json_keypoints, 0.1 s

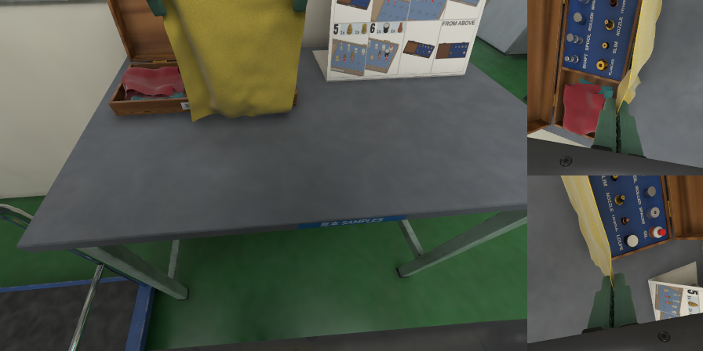R 673 -95 236, 31 6 -95, 95 0 31, 2. L 673 134 235, 30 -11 -95, -95 1 -30, 2. Base. Head -4 53. Camera 231 -5 352, 60 -4 -80, -7 -100 0
{"right": {"points": [635.5, -102.7, 349.5, 662.2, -95.0, 232.3, 682.9, -95.1, 239.0]}, "left": {"points": [636.6, 147.4, 348.2, 662.4, 133.7, 231.3, 683.1, 133.6, 237.9]}, "base": [0.0, 0.0, 0.000], "head": [-0.069, 0.926]}

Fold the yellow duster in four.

{"right": {"points": [628.1, -112.3, 347.6, 655.3, -104.5, 230.5, 674.5, -104.6, 236.8]}, "left": {"points": [628.9, 137.0, 346.2, 655.4, 123.2, 229.5, 674.7, 123.1, 235.6]}, "base": [-0.2, 0.0, 0.000]}
